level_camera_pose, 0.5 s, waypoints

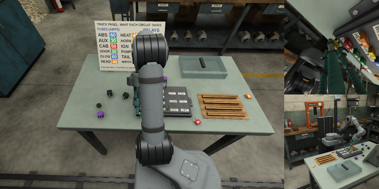R -1 587 320, -1 78 -62, 1 62 78, 35. Base. Head 2 54. Camera 646, 0 81 59, 100 0 0
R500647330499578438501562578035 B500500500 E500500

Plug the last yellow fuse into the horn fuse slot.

R500645332499579439501561579025 E499500
